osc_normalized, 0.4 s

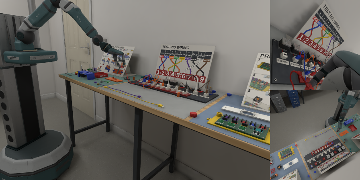R 693 227 139, 28 0 -96, 87 42 26, 4, tips 15 34 125, 15 60 126, 7 45 63. Base. Camera 1220 -843 297, -35 90 -27, 93 37 3

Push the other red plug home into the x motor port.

[0.114, 0.138, -0.002, 0.354, 0.033, -0.227, 1.00, 0.000, 0.000, 0.000, 0.000, 0.000, 0.000, 0.000, 0.000, 0.000, 0.000, 0.000, 0.000]
